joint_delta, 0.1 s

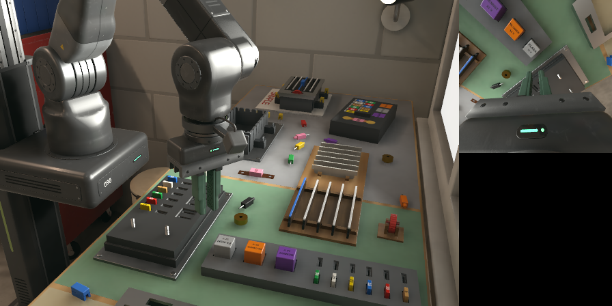R joints 20 38 94 0 49 16, 468 -219 89, -1 0 -100, -58 -81 1, 13. Torso joints 419. Base. Camera 697 -773 466, -29 85 -43, 95 33 0

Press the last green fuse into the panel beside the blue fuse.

R493549404505544654500 B500500500
